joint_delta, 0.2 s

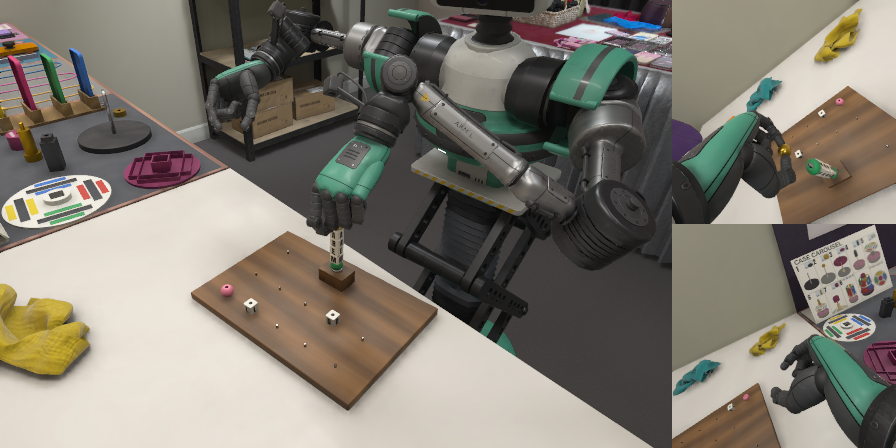R joints 143 90 -121 139 -127 56 -58, 492 -227 216, 54 61 -57, 75 -66 1, 18, tips 15 24 124, 15 70 125, 7 43 75, -10 40 66, -21 39 60. L joints 81 29 -56 108 46 -106 62, 524 62 150, 1 0 -100, -100 -6 -1, 6, tips 18 -32 106, 18 -61 108, 6 -44 63, -10 -42 57, -22 -42 51. Torso joints 246. Camera 932 464 557, -58 -58 -57, -70 71 0

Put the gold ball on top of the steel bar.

R500499500500500500500501t500500500i500500500m500500500r500500500l501500500 L545500474521554506517494t500496497i501507497m500500500r500500500l501501501
